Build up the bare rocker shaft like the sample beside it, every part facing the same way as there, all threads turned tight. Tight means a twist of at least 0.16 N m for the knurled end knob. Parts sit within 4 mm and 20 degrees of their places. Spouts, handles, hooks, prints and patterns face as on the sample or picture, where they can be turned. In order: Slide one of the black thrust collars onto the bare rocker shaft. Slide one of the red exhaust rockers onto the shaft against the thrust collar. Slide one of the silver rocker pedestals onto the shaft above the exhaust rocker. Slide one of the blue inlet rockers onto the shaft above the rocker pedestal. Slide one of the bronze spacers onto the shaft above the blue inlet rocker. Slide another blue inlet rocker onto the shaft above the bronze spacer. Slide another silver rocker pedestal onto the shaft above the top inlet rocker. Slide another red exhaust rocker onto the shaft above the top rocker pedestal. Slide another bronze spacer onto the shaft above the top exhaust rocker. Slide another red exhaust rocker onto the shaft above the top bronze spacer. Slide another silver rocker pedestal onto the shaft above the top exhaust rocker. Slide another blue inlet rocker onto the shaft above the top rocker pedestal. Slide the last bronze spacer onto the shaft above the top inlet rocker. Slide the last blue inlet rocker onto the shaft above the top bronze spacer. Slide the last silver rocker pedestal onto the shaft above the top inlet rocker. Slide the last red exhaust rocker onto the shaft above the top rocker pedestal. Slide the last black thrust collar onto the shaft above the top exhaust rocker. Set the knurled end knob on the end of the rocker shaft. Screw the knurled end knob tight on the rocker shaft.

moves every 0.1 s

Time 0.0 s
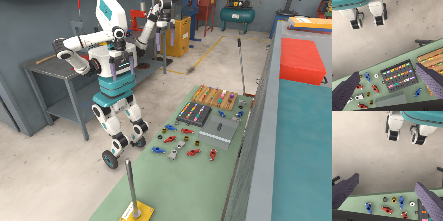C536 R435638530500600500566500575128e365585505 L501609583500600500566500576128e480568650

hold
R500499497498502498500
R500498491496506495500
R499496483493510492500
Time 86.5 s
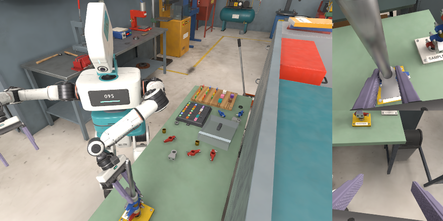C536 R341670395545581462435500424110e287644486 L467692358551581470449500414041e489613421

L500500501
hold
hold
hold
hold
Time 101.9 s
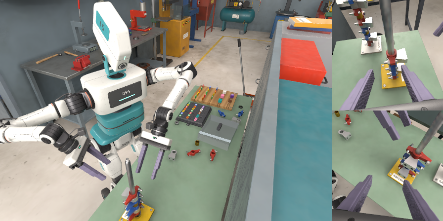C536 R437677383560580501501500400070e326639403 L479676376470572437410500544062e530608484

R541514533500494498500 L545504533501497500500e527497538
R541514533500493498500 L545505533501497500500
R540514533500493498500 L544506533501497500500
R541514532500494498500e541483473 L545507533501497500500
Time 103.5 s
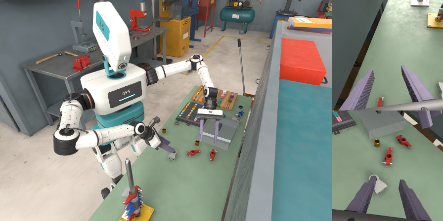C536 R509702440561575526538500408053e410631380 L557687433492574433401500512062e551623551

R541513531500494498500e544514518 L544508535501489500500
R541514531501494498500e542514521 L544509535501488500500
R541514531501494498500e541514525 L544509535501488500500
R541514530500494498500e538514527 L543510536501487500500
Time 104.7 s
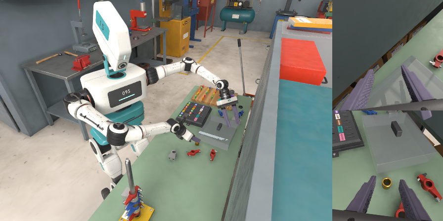C536 R547715470557572539556500417053e446647406 L609701485527577442410500456062e540637577

L528514547502487501500
L528514548502487501500
L527514548502487501500
L524515550502488501500
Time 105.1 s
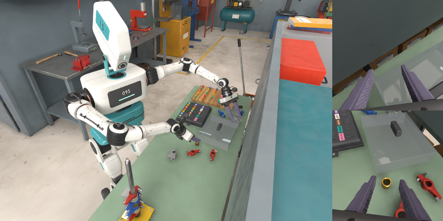C536 R547716470558572539556500417053e446647406 L621708506537579451420499440062e536639581

L523514549502488501500e495505505
L520514546502489501500e496505504
L517512540502490501500
L513509530501492500500
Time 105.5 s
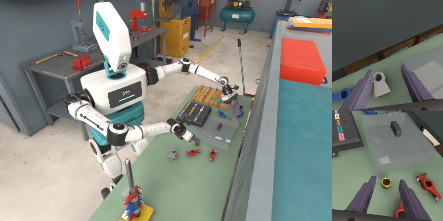C536 R547715470558572539556500417053e446647406 L630713525542581459431500428062e535641583

L509506520501495500500
L504504510
hold
L500500500
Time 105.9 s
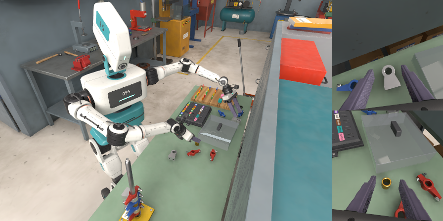C536 R547716470558572539556500417053e446647406 L633715531544581461434500425062e535641583

hold
R501501501
R505508504
R509515507
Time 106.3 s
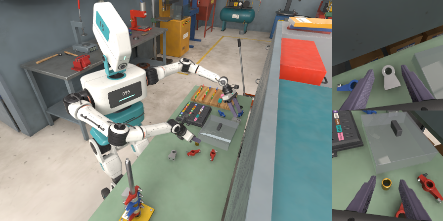C536 R548718471558572539556500417053e447648407 L633715531544581462434500425062e535641583

R510521507
R509523506
R506521504
R503517502500500500460
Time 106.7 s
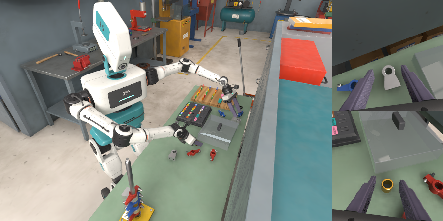C536 R552727473557572539556500417053e450655413 L633715531544581462434500425062e535641583

R501510500500500500460
R500504500500501500460
R500501499
R500500500500500500460
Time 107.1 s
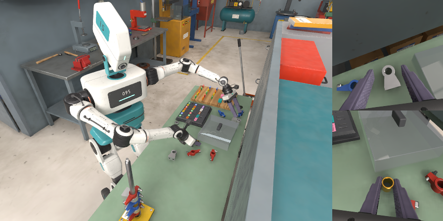C536 R552729474558572539556500417026e450657414 L633715531544581462434500425062e535641583

R500500500500500500474
hold
hold
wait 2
R500490499
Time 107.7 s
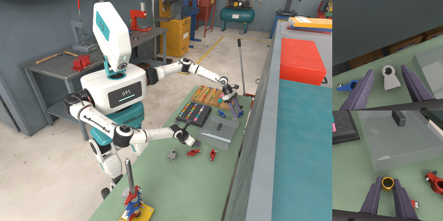C536 R552729474558572539556500417026e450657414 L633715531544581462434500425062e535641583

R499478498
R494467492499501500500
R489461485500503500500e490466477
R483461476500505500500
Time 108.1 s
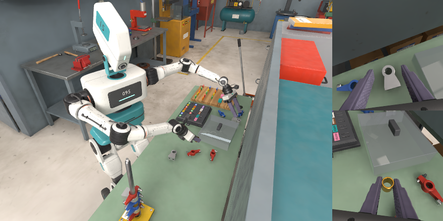C536 R549716470559572537553500416026e448646408 L633715531544581461434500425062e535641583

R478464470500507500500
R475466466500507500500
R475467465501507500500
R475467465501507500500
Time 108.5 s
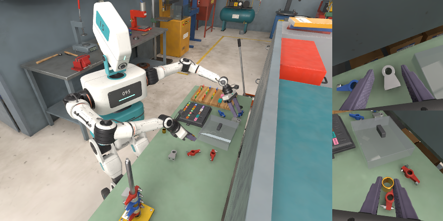C536 R539701456563572531544500410026e436633394 L633715531544581461434500425062e535640583

R475467465500507501500
R475467465500508501500
R475467465500508500500e465477483
R475467465500507500500e463477485
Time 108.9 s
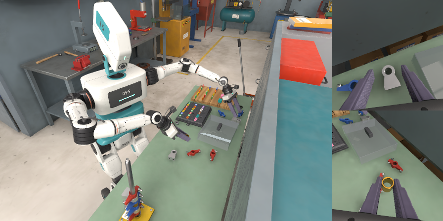C536 R528686441566572523533500406026e421624385 L633715531544581461434500425062e535640583

R475467464500507501500
R475467464500508501500
R475468464500508500500
R475467465500508500500
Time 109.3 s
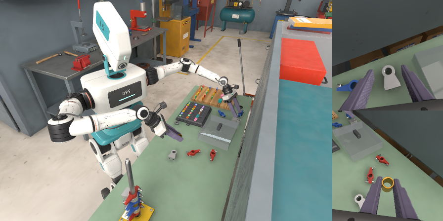C536 R516672425568572515522500402026e404616381 L633715531544581461434500425062e535640583

R475467465500507501500
R475467465500507501500e462489498
R475467464500508500500e464491500
R475467464500508500500e466493501
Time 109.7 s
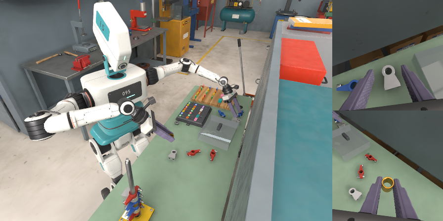C536 R505657410569572507511500401026e387612380 L633715531544581461434500425062e535640583

R475467465500507500500e469493503
R475467465500507500500e471495504
R475467465500508500500
R475467464500508501500
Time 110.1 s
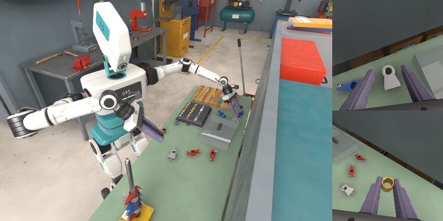C536 R494643395570571500500500400026e374610381 L633715531544581461434500425062e535641583

R474467464499508501500
R474469464499508500500
R473472463500508500500
R471478460500507500500
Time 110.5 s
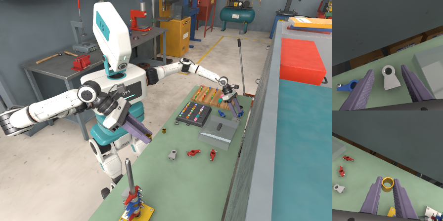C536 R482629379569572492488500401026e366610383 L633715531544581461434500425062e535641583

R470486459500506500500
R471495461500505500500e481506504
R475502466500504500500
R483507476499503500500
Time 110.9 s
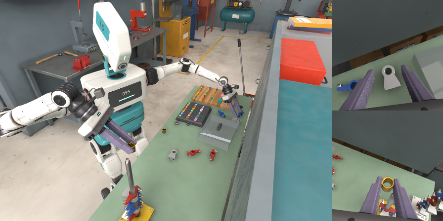C536 R469626363569572487481501402026e358613385 L633715531544581461434500425062e535641583

R490510486
R496506495
hold
hold
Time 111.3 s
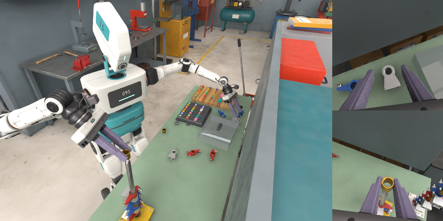C536 R466628359568572485479500402026e356615385 L633715531544581462434500425062e535641583

hold
R500508500
R500516500
R499520500501501500500
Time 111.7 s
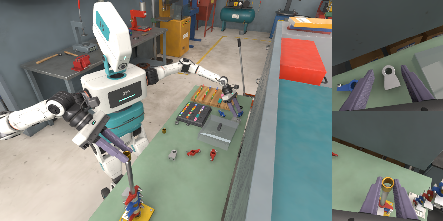C536 R467632359568572485479499402026e355617385 L633715531544581462434500425062e535641583

R499522500
R500529500
R500537500
R500545500
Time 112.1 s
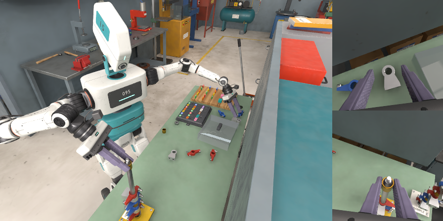C536 R466644359568572485478500402026e352622385 L633715531544581462434500425062e535641583

R500551500
R500554500e492513502
R500552500
R500546500
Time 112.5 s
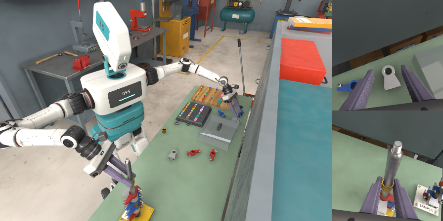C536 R466667359568572485478500402026e348628386 L633715531544581461434500425062e535640583

R500540500
R499528500
R499517500500500500526
R500508500
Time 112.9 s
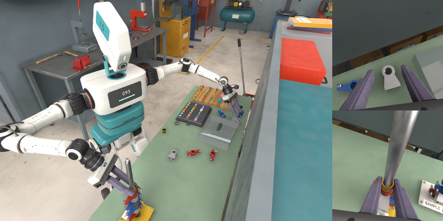C536 R466680359568572485478500402026e347632386 L633715531544581462434500425062e535640583

hold
R500500500
hold
hold
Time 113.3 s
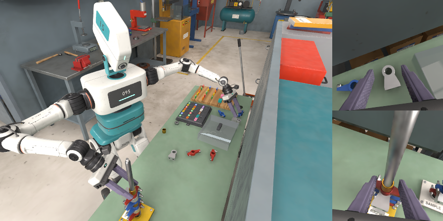C536 R466681359568572485478500402052e347632386 L633715531544581462434500425062e535640583

hold
hold
R493494502 L504508497
R484487504 L508517493
R477481507500499501500 L508523492500501500500
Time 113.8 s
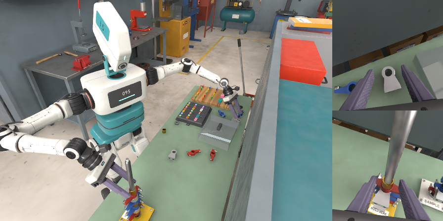C536 R463678360568572485478500402052e344632388 L634719529544581461434500425062e538640580

R476479512500497501507 L507524494
R484485520500494501500 L505522497
R496494528500492501500 L502517499500500500460
R508503537501488502500 L500510500500500500460
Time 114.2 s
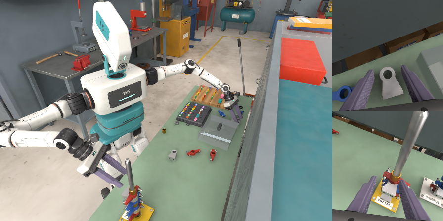C536 R457672368568573490486500401057e338633392 L636728528544581461433500425062e542640573

R515508545501485503500 L500504500500500500460
R521510549500483503500e518490488
R524510549500483502500 L500501500500500500460
R527510547500483502500 L500501500500500500463
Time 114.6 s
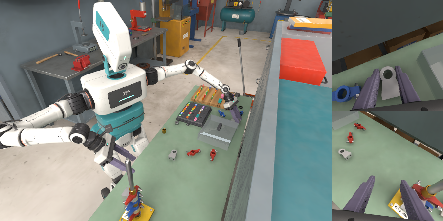C536 R465676389566575506510500400059e346630387 L636729527544581461433500425035e543640573

R530511545500484502500 L500501501
R534511542500485501500
R537510538500486501500
R541510532500488501500e555492488
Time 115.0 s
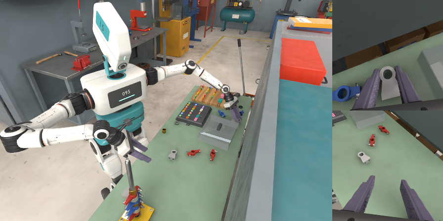C536 R480680407560577521532500405059e365627379 L636729528544581461433500425035e543640572

R545509526500490500500e557494492
R548508520500492499500e556499496
R550509516500493499500e554504499
R549513516500494499500e553508503
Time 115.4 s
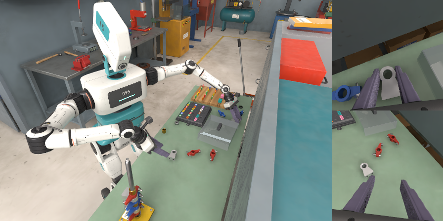C536 R500685417556577529545500411059e390626376 L636729528544581461433500425035e543640572

R547516519500494499500e551509507
R543519523500494500500
R540522525499494500500
R536525527499495500500
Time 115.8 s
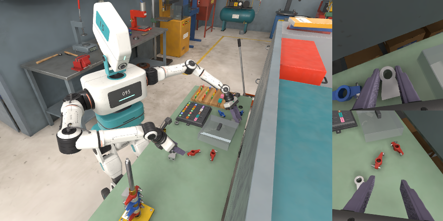C536 R519693427553578534554500416059e413631381 L636729528544581461433500425035e543640573

R532528530499495501500
R529530532499494501500
R526531532498494501500
R522530530498495501500
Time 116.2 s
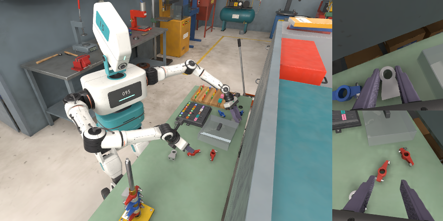C536 R532706441547579538562501421059e431639390 L636729528544581461433500425035e543640573

R518526527498496501500
R512520519499497501500
R508513512
R504507506499500500500
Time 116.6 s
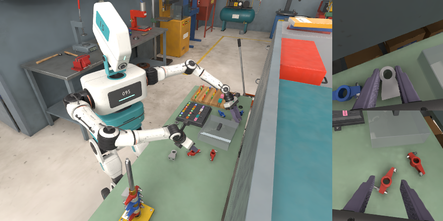C536 R538715450544581539566501425059e440644398 L636729528544581461433500425035e543640573

hold
hold
hold
hold
hold
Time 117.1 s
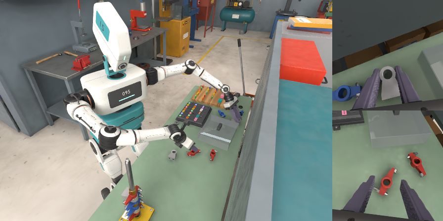C536 R538715451544581538565500424059e440644398 L636729528544581461433500425035e543640572

R504508503 L500491499
R507517507 L499480497
R508523508 L498468492500501501500
R507525507 L495461485501502502500
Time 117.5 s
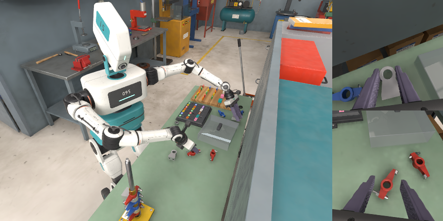C536 R541721453544581538566500425059e443648402 L636721526543581461433500426035e541639576

R504522504 L492462474502503502500
R501517501500501500460 L489466466503504503500
R500510500500501500460 L487468461503505503500
R500504500500500500460 L486469460503505503500
